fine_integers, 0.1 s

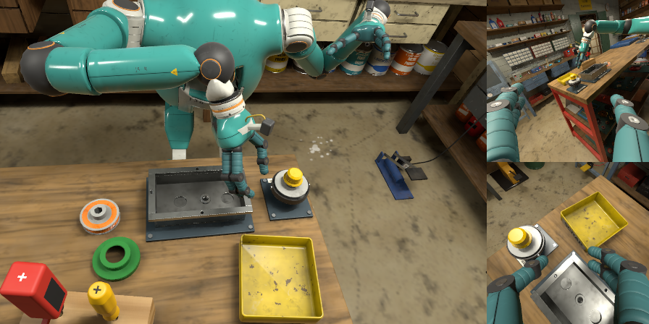R 573 29 134, 42 35 -83, 74 -66 10, 60, tips 0 -39 145, 12 38 147, -12 38 147. L 216 375 198, 81 -58 -7, -56 -74 -37, 126, tips 0 75 145, 12 -74 147, -12 -74 147. Base. Camera 958 -128 665, -62 20 -76, 17 98 13
57288,2908,13354,-26063,-12179,-8349,5975,0,-3869,14496,1152,3793,14661,-1152,3841,14669,21644,37525,19755,19121,-10533,20208,12610,0,7515,14544,1151,-7410,14652,-1152,-7410,14652,0,0,0

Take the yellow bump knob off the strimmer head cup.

55796,7688,13865,-24931,-13016,-9399,5980,0,-3823,14503,1151,3851,14664,-1151,3836,14666,21647,37523,19763,19117,-10533,20212,12610,0,7516,14544,1151,-7410,14652,-1152,-7410,14652,-3,-2,0
